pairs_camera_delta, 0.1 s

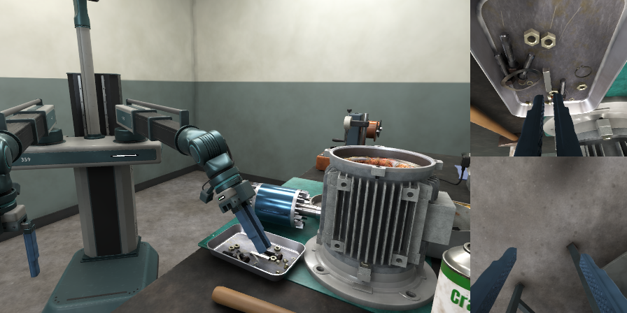R -456 235 583, -1 97 24, 98 -4 21, 80. L 58 186 605, 50 86 -12, 54 -20 82, 11. Camera 1164, 1 -97 -24

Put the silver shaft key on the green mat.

R: position x=+0 y=+0 z=+0 rotation rx=+0.0 ry=+0.0 rz=+0.0 | L: position x=+1 y=+10 z=+3 rotation rx=+2.1 ry=-0.8 rz=+3.5
